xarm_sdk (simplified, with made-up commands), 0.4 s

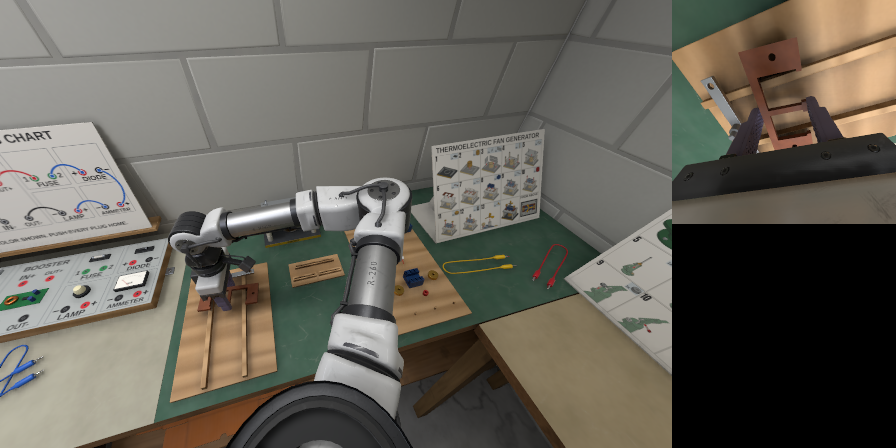R 618 207 29, 0 0 -100, -100 -2 0, 55. Base. Camera 252 -12 589, 72 -11 -69, -15 -99 0
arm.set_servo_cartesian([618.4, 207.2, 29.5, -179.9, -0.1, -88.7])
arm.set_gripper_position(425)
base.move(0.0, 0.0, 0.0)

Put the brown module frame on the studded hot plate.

arm.set_servo_cartesian([633.1, 197.4, 69.0, -180.0, -0.1, -88.2])
arm.set_gripper_position(357)
